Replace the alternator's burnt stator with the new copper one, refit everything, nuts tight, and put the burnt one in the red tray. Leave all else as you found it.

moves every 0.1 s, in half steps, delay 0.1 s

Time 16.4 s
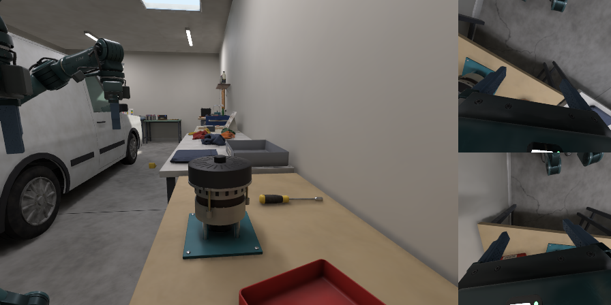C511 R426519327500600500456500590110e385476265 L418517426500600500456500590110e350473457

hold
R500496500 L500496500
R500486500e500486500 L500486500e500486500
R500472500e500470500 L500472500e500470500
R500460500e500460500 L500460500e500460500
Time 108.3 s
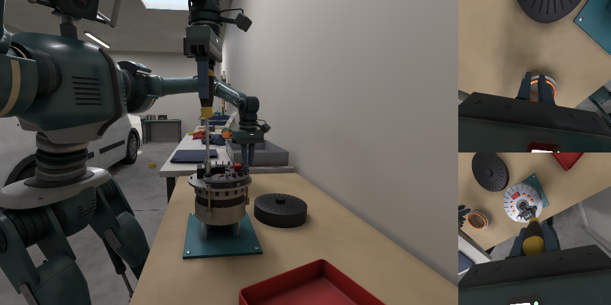C511 R492496381500600500502500400029e443437323 L521553455500600500409500458015e479475513

R500512500500384500500e518534483
R500512500500384500500e518534486
R501512498502386501500e516534485
R501512498502386501500e515532486
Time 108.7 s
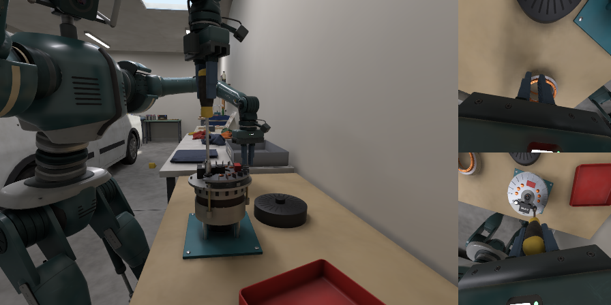C511 R492496381500600499582499442029e447443320 L521553455500600500409500458015e479474513

R500512500502384501500e516532489
R500512500502384501500e514532491
R500510500502384501500
R500510500502384501500
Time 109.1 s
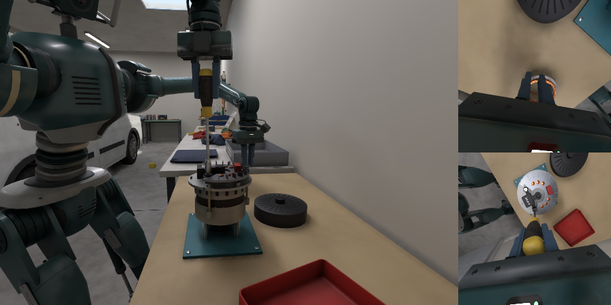C511 R492496381501600499599499511029e449448319 L521553455500600500409500458015e479475513

R500510500502384501500
R500510500502384501500e512528494
R500510500502386501500e511524496
R500510500502384501500e511526496
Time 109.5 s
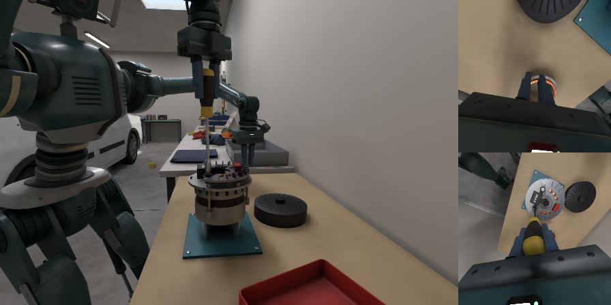C511 R492496381501600499549500587029e451453318 L521553455500600500409500458015e479474513

R500510500502384501500e511528496
R502510501502384501500e510528497
R502510501500392500500e508524499
R500502500502430501500
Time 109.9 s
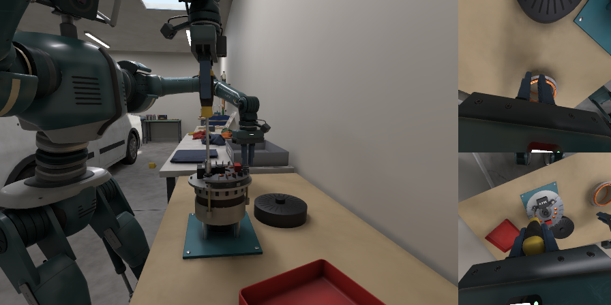C511 R492496381501600499479501598029e453457318 L521553455500600500409500458015e479475513

R500496500502480501500
R500492500502540501500
R500492500500588500500
R501498498499608502500
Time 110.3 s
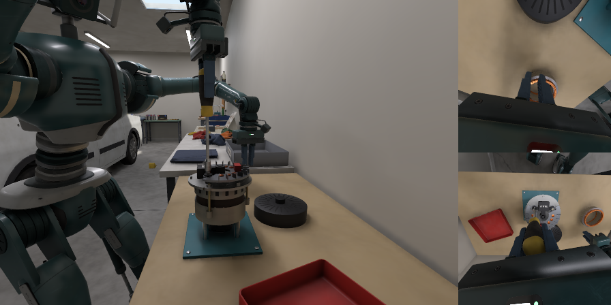C511 R492495381501600500492500600029e453456318 L522553455500600500409500458015e479475513

R501500498499612502500e492478501
R500500500500612500500
R497500500500612500500
R498500499502612501500e488476503
